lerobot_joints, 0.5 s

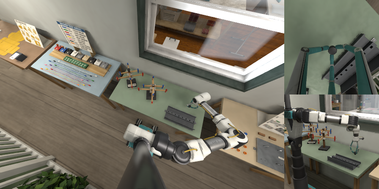R joints 81 60 -108 99 80 -65 -143, 545 -388 72, 0 0 -100, -100 -8 0, 27, tips 0 -16 199, 18 11 199, -19 12 199. Torso joints 422. Base. Camera 37 11 1179, 35 16 -92, 39 -92 -1
{"j1.pos": 80.7, "j2.pos": 60.2, "j3.pos": -107.8, "j4.pos": 98.7, "j5.pos": 79.8, "j6.pos": -64.9, "j7.pos": -143.1, "grip.pos": 15, "thumb_x.pos": 0.0, "thumb_y.pos": -16.1, "thumb_z.pos": 198.9, "index_x.pos": 18.3, "index_y.pos": 10.9, "index_z.pos": 198.8, "middle_x.pos": -18.9, "middle_y.pos": 12.1, "middle_z.pos": 199.2, "t1.pos": 422.4, "forward.pos": 0.0, "left.pos": 0.0, "turn_left.pos": 0.0}

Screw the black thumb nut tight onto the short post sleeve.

{"j1.pos": 91.1, "j2.pos": 57.5, "j3.pos": -103.5, "j4.pos": 112.5, "j5.pos": 84.8, "j6.pos": -78.1, "j7.pos": -141.1, "grip.pos": 7, "thumb_x.pos": 0.0, "thumb_y.pos": -5.4, "thumb_z.pos": 195.4, "index_x.pos": 4.2, "index_y.pos": 3.0, "index_z.pos": 194.1, "middle_x.pos": -3.9, "middle_y.pos": 2.5, "middle_z.pos": 193.7, "t1.pos": 422.7, "forward.pos": 0.0, "left.pos": 0.0, "turn_left.pos": 0.0}
